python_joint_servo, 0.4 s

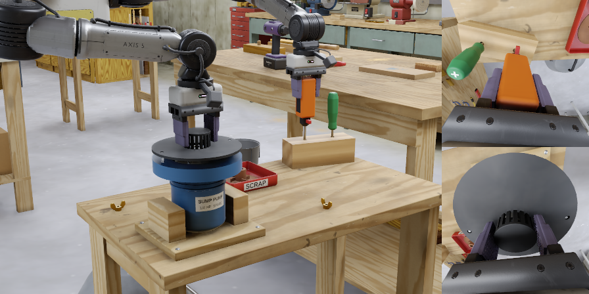R joints 80 -7 -95 65 83 -83 71, 530 136 208, 0 0 -100, 1 -100 0, 56. L joints 84 105 -105 108 85 -70 -9, 278 618 204, 0 1 -100, -22 -97 -1, 42. Torso joints 395. Base. Camera 1582 -454 526, -82 50 -27, 53 85 -2
right.servo_j([1.400, -0.114, -1.658, 1.132, 1.445, -1.443, 1.247])
right.gripper.move(0.056)
left.servo_j([1.470, 1.833, -1.836, 1.878, 1.477, -1.215, -0.164])
left.gripper.move(0.042)
torso.move(0.395)
base.move(0.000, 0.000, 0.000)

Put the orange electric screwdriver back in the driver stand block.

right.servo_j([1.399, -0.114, -1.655, 1.132, 1.443, -1.445, 1.247])
right.gripper.move(0.046)
left.servo_j([1.486, 1.815, -1.902, 1.857, 1.462, -1.164, -0.160])
left.gripper.move(0.064)
